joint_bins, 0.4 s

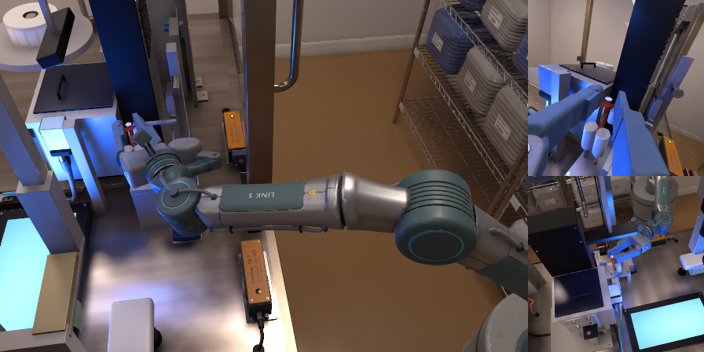R joints 18 52 53 -100 51 -70, 807 -456 251, 37 -93 -4, -93 -37 -3, 22. Torso joints 79. Camera 660 264 848, -10 -67 -73, -99 14 0

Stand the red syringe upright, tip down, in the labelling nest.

128 128 129 127 128 129 36 128
